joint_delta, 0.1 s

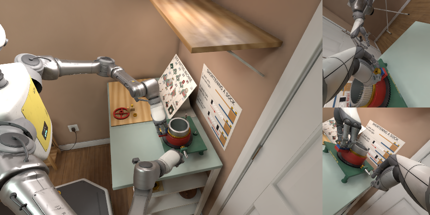R joints 57 75 -94 119 -24 -36 111, 607 -229 138, 39 16 -91, 84 34 42, 7, tips 17 39 135, 26 62 136, 7 62 135, -10 43 72. L joints 62 37 -63 106 75 -56 -28, 618 -24 146, 24 -3 -97, 13 99 1, 17, tips 16 -37 133, 26 -70 135, 6 -70 134, -11 -44 66. Torso joints 738. Base. Camera 345 -651 898, 30 69 -66, 93 -37 4

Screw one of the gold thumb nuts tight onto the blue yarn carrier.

R500500500499501501500499t500500500m500500500r500500500 L545462527362757385087485t502473489i498514495m500512495r500499497 B500500500
